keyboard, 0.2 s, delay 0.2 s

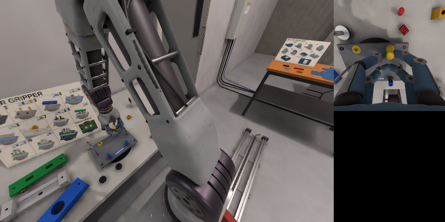R -275 488 394, -1 100 2, 68 -1 74, 10, tips 18 -11 146, 18 15 146, -18 4 145, -18 -5 145. Base. Camera 564, 0 66 75, 100 0 0

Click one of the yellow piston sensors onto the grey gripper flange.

> f7 x10
